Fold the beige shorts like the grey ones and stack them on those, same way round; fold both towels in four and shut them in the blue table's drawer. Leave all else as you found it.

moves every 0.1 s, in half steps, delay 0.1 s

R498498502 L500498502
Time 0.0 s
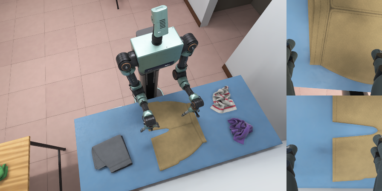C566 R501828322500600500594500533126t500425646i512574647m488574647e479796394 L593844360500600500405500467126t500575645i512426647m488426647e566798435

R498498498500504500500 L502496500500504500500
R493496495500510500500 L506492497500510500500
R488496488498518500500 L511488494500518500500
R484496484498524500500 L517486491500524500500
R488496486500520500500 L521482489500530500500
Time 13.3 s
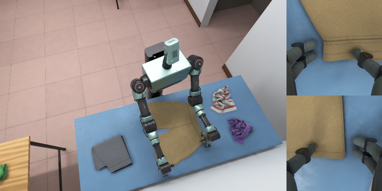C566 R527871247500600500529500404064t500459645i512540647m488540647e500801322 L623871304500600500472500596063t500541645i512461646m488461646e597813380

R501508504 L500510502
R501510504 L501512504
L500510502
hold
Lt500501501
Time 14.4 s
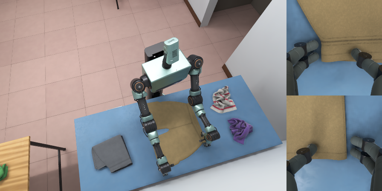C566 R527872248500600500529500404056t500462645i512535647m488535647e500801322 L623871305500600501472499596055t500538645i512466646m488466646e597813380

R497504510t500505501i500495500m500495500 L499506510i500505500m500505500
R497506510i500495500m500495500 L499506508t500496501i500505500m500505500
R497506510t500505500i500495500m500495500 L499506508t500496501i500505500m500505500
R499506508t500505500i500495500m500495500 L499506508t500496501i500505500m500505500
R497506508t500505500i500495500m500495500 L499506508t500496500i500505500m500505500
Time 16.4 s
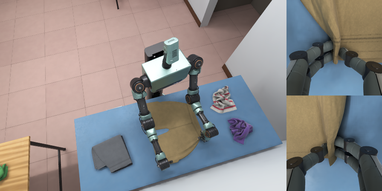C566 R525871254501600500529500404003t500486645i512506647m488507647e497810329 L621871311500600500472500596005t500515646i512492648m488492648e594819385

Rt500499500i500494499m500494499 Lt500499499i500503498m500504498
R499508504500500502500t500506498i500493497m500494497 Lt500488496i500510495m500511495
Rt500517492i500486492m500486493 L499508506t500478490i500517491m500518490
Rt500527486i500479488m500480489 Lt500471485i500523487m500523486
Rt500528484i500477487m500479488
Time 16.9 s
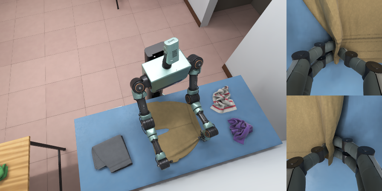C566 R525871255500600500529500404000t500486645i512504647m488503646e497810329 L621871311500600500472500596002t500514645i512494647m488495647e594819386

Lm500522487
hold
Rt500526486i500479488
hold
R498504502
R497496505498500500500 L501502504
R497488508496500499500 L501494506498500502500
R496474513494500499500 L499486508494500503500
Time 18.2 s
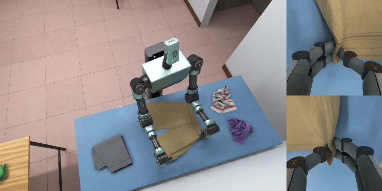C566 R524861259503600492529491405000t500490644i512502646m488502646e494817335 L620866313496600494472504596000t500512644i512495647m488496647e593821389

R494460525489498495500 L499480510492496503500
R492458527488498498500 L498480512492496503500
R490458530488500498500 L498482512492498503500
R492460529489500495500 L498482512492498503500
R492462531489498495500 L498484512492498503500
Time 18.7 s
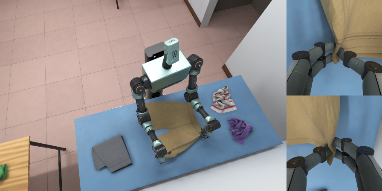C566 R522850266507598480529479407000t500490644i512502646m488502646e489824344 L620861316493599487469511595000t500512644i512495647m488496647e593824394

R490462532487498496500 L498484512492498503500
R491464534488498498500 L498484512492498503500
R491466534488498498500 L498484512492496503500
R491468536487498496500 L498484514490496503500
R489470536487498496500 L498484514490496503500
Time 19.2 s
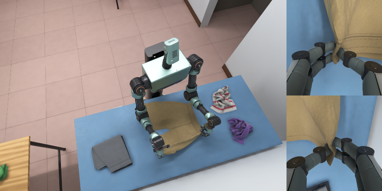C566 R520841274510595469530468410000t500490644i512502646m488502646e484828352 L619857318491597479466517593000t500512644i512495647m488495647e593827399

R489470538485498496500 L496486515490496503500
R490472540485498496500 L496486515490496503500
R490474540487498496500 L496488515490496503500
R491476536488498498500 L498488514492498503500
R492482527490498497500 L498492512494498501500
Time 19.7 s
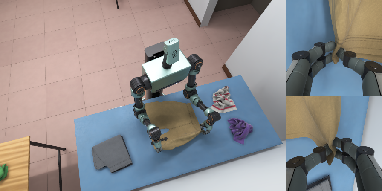C566 R518835282514590459531457415000t500490644i512502646m488502646e480831360 L618854321490595472463523590000t500512644i512495647m488495647e593829403

R495486521 L499494508494498501500
R496492513496500499500
hold
R500500502500500500500
hold
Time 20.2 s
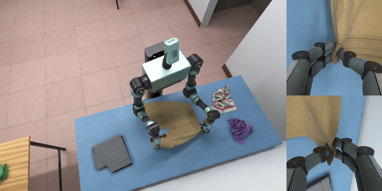C566 R517833285515588455530453417000t500490644i512502646m488502646e478833364 L618853322489594469462525589000t500512644i512495647m488495647e593830406

hold
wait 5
B498500500
B489502500
B475504500
R497494508 B459507500
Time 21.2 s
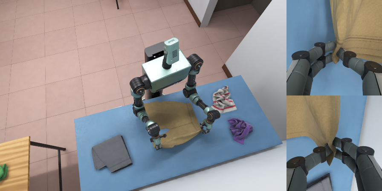C566 R516834287515589456531454417000t500490644i512502646m488502646e477832368 L617854323489595469462525589000t500512644i512495647m488495647e592830410

B448508500
B440509500
L499496506 B438510501
B437510501
B443509500
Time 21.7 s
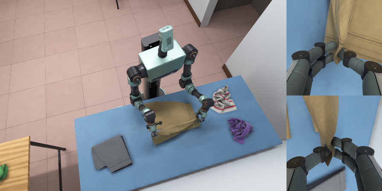C566 R509833313516588456531453417000t500490644i512502646m488502646e470832391 L610853350490594469462525589000t500512644i512495647m488495647e585830434

B449508500
B459506500
B472504500
B487502500
hold
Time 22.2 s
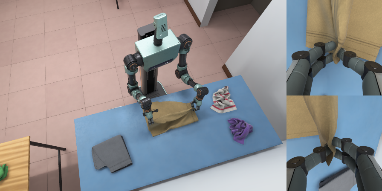C566 R502832338516588455531453417000t500490644i512502646m488502646e464832415 L603853374490594468462526589000t500512644i512495647m488495647e578830458

hold
hold
hold
hold
hold
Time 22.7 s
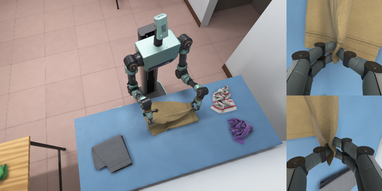C566 R503833336515588456531453417000t500490644i512502646m488502646e464832415 L604854373490594469462525589000t500512644i512495647m488495647e579830457

hold
hold
hold
hold
hold
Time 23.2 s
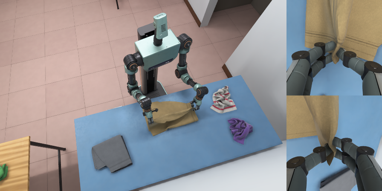C566 R503833337515588456531453417000t500490644i512502646m488502646e464832415 L604854373490594469462525589000t500512644i512495647m488495647e578830458

hold
hold
hold
R497500510
R495502519 L498500502498500498500
R492506529500502500500 L499500504496500499500
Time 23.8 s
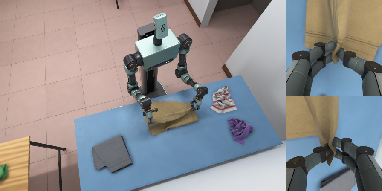C566 R503833337515588456531453417000t500490644i512502646m488502646e463833416 L604853374490594469462525589000t500512644i512495647m488495647e578830458

R489506536 L497502505496502499500
R488510542500502498500 L499502504496502499500
R488514544 L499504506496502499500
R488516544500502500500 L499504506493500497500
R488516542500502500500 L499504504493500497500
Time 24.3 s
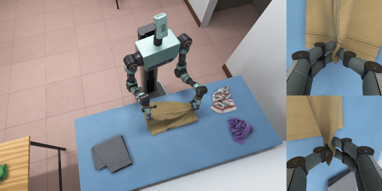C566 R500836346516588455529453417000t500490644i512502646m488502646e460834426 L603854374491594466463528588000t500512644i512495647m488495647e577831460

R490518540 L497504505
R490520540502502500500 L497506507496502499500
R489520538 L499506506493502497500
R489522538502502500500 L499506506
R491524536502502500500 L499506506494500499500
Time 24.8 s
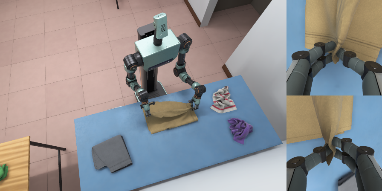C566 R497842357515589456528453416000t500490644i512502646m488502646e457834442 L603856375493592461465534587000t500512644i512495647m488495647e575832464

R491526536502502500500 L497508508
R491528536502502500500 L499508508494500499500
R491530534504502499500 L499508508494502499500
R491532534 L499510508494502499500
R490534532502502500500 L497512510494500501500
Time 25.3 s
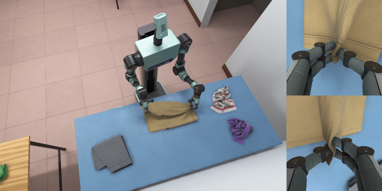C566 R495848365515589458526455414000t500490644i512502646m488502646e456833453 L603859376493590457465538586000t500512644i512495647m488495647e574833468

R492534531502502500500 L497512508494500501500
R492534531504502501500 L499512508494500499500
R492534529 L499514508
R492534527 L497514508
R492534525 L497516508
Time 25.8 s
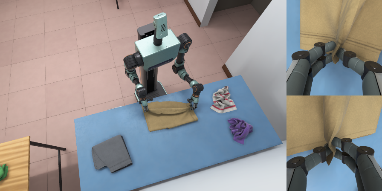C566 R493858372514591460525458413000t500490644i512502646m488502646e455829465 L602862378494588453465542584000t500512644i512495647m488495647e573834474

R491530523 L497514508
R495524519 L499512506
R496518515 L499510504
R497510508
hold
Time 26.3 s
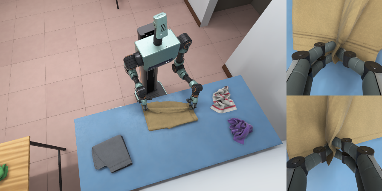C566 R491865377514591460525458413000t500490644i512502646m488502646e454825474 L602866379493588453465542584000t500512644i512495647m488495647e573835476

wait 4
Rt500522487i500482489m500483490 Lt500478488i500519489m500520489
Rt500502497i500503498m500504499 L499498504t500497498i500499498m500499498
R498498502t500473502i500531502m500528502 Lt500525502i500476501m500469501
Rt500460502i500546501m500543502 Lt500538502i500461501m500462501
Rt500463502i500541500m500538501 Lt500538501i500463501m500466501
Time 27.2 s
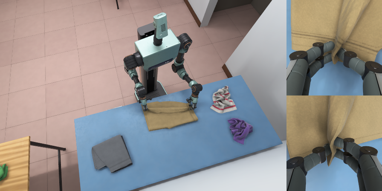C566 R491866378513591460525458413007t500485644i512510647m488509646e454825474 L602866380493588453465542584010t500516644i512489646m488488647e572835476

Rm500526498 Lt500521499i500473499m500476498
Lt500510499i500487498m500487498
Rm500506499 L500500502t500507499
R500498502 Lt500507499m500498499
hold
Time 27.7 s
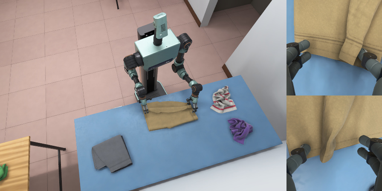C566 R491866378514591460525458413084t500449646i512550647m488550647e454825474 L602866379493588453465542584082t500549646i512450647m488450647e573835476

Rt500499499 Lt500506500
Rt500499499 L499502504t500505500
R499496504 L499500504
L497500507
R499496504
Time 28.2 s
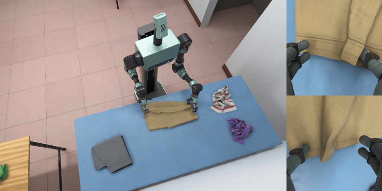C566 R491865378514591460525458413085t500448645i512551647m488550647e454824474 L602866380493588453465542584086t500553645i512450646m488450646e573835476

L499500506
R499496504 L499498504t500503500
Rt500500501 L499498504t500502500
R499496504 L499498504
R499496504 L499496504t500501500
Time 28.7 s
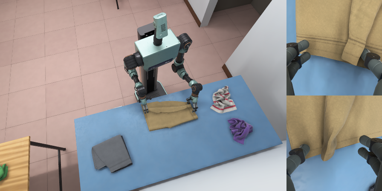C566 R491865378514591460525458413085t500448646i512551647m488550647e454824475 L601865380493588453465542584087t500554645i512450646m488450646e572835477

R499496504 L499496504
R499496504 L499496504t500500499
L499496504t500499500
R499496504
L498496502t500499500
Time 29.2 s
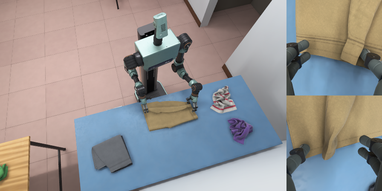C566 R491864379514591460525458413085t500448646i512551647m488550647e454824475 L601865381493588453465542584087t500553645i512450646m488450646e572835477

R499496504 L499494504t500499500
hold
R499496504 L499496504
hold
R498496502 L499496504
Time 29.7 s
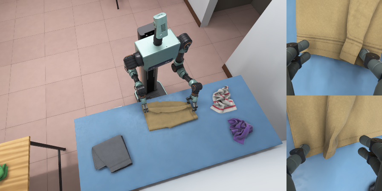C566 R490864380514591460525458413085t500448646i512551647m488550647e454823476 L601864382493588453465542584086t500552645i512450646m488450646e572835478

R498496502
R499496504 L499496504
R499496504
R499496504 L499496504
hold
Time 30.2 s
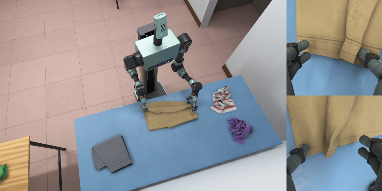C566 R490863380514591460525458413085t500448646i512551647m488550647e454823477 L601864382493588453465542584086t500552645i512450646m488450646e572835478

L498496502
R500498502
hold
hold
hold
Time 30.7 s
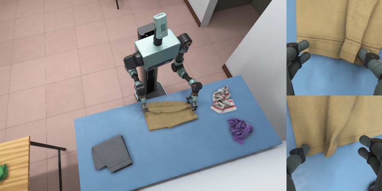C566 R490863380513591460525458413085t500448646i512551647m488550647e455823477 L601863382493588453465542584086t500552645i512450646m488450646e572835478

R498492502 L500492502
R498480502e496482499 L500480502e504482501
R500464502e496464499 L500464502e502464502
R500452500e498454498 L498452500e502454502
R500444502e502456498 L498444502e502454498
R498444502e502458500 L498444502e502456498
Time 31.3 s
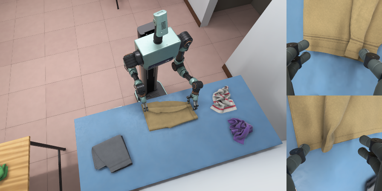C566 R490855380514591460525458413085t500448646i512551647m488550647e454815477 L601856382493588453465542584086t500552645i512450646m488450646e572827478

R500452500e500458500 L500452502e502458500
R500458500e498456500 L500456500e502456502
R500456502e498454500 L500456500e502456502
R498454502e498454500 L498454500e502454502
R498456502e498456500 L498456502e500456502
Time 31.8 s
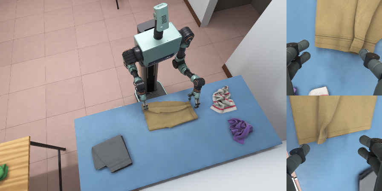C566 R490842380514591460525458413085t500448646i512551647m488550647e454804477 L601843382493588453465542584086t500552645i512450646m488450646e572815478

R500456502e500456500 L498454502e500456502
R500458502e500456500 L498458502e500456502
R500468502e496454503 L500468502e501458506
R498482502e496470501 L500482502e501472506
hold
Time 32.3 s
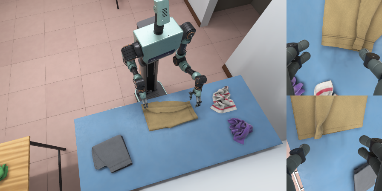C566 R490833380514591460525458413085t500448646i512551647m488550647e454794477 L601834382493588453465542584086t500552645i512450646m488450646e572806478

hold
hold
hold
B500498500
B500490497
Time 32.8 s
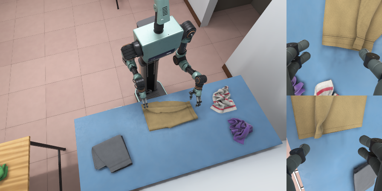C566 R490833380514591460525458413085t500448646i512551647m488550647e454793477 L601833382493588453465542584086t500552645i512450646m488450646e572805478

L498498500 B499477494
B498462490
B497449487
B496441484
B496437483
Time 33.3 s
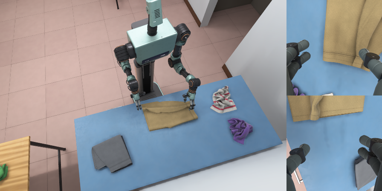C566 R472833375512591459522458412085t500448646i512551647m488550647e440793473 L582834373492588453468542585086t500552645i512450646m488450646e558805471

R498498500 B496439483
B496442484
B497453487
B498465491
B499479494
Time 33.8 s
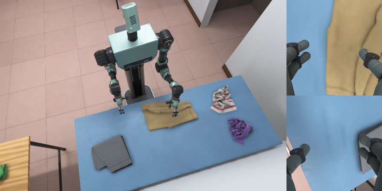C566 R437833367510591459517458411085t500448646i512551647m488550647e413793467 L548833359490588454473542587086t500552645i512450646m488450646e530805458

hold
hold
hold
hold
hold
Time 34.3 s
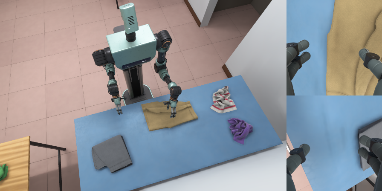C566 R436832367509591459517458411085t500448646i512551647m488550647e409793466 L546834359489588454473542587086t500552645i512450646m488450646e525805456

hold
hold
hold
R503498504
hold
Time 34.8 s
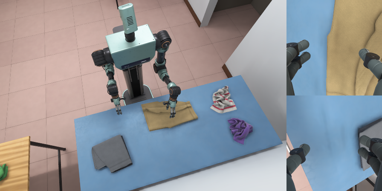C566 R435833367510591459517458411085t500448646i512551647m488550647e408793466 L545833358489588454473542587086t500552645i512450646m488450646e525805456

hold
L499498506504502499500
L500500512508502499500
L503504520514504500500
L505506523518506499500
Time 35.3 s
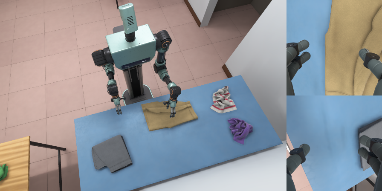C566 R435833367510591459517458411085t500448646i512551647m488550647e408793466 L545834360489590457474539588086t500552645i512450646m488450646e525805456

L506510527522508499500
L504514528524508501500
L504518528526508500500
L506520525526508498500
L503524524526508498500
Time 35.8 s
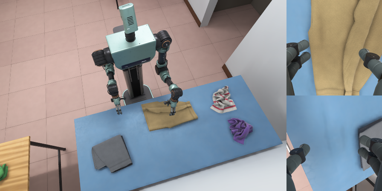C566 R435833367510591459517458411085t500448646i512551647m488550647e408793466 L546838367487597478481520596086t500552645i512450646m488450646e528804452

L501526522526508500500
L503530520526508500500
L503530518526508498500
L502532516526508498500
L500532514524508499500
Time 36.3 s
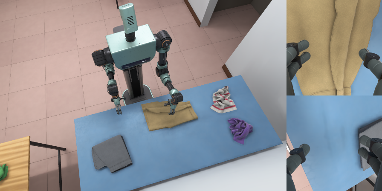C566 R435833367510591459517458411085t500448646i512551647m488550647e408793466 L547846372486599502488497599086t500552645i512450646m488450646e529803445

L500536512524508499500
L499536508524508499500
L499540506518504499500
L499542508
L499546508
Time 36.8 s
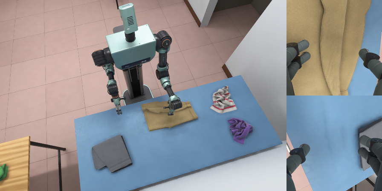C566 R435833366510591459517458411085t500448646i512551647m488550647e408793466 L547856375487597522493477597086t500552645i512450646m488450646e530801438

L499546508
L501540504
L501532504
L500518502
hold
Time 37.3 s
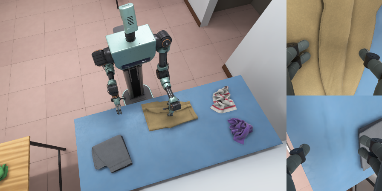C566 R435833367510591459517458411085t500448646i512551647m488550647e408793466 L547866376487597521493478597086t500552645i512450646m488450646e530801438

hold
hold
L499498506
L497498510
L499498518
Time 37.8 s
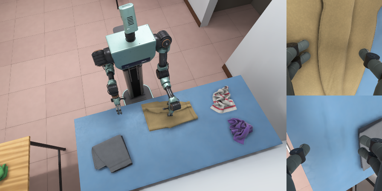C566 R435833367510591459517458411085t500448646i512551647m488550647e408793466 L547867376487597521493478597086t500552645i512450646m488450646e530802439

L498496525
L498498529
L498496529500502500500
L498498529
L496498529
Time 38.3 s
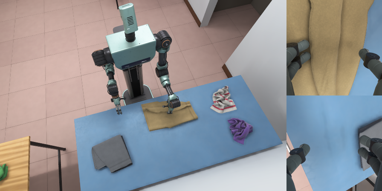C566 R435833367510591459517458411085t500448646i512551647m488550647e408793466 L547866382487597521494478597086t500552645i512450646m488450646e529803444

L496498529
L496496529
L498496529
L498498529
L498498527
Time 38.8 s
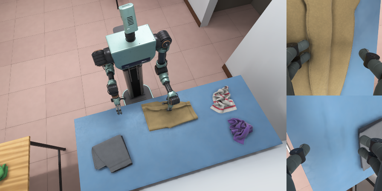C566 R435833367510591459517458411085t500448646i512551647m488550647e408793466 L546866389487597521494478597086t500552645i512450646m488450646e528804451

L498498527
L499496520
L498498516
hold
hold
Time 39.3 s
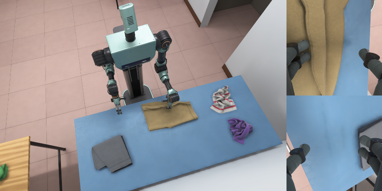C566 R435833367510591459517458411085t500448646i512551647m488550647e408793466 L545866394487597521494478597086t500552645i512450646m488450646e527805457

hold
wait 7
L499498508
L498498514
L497498523
L498498527
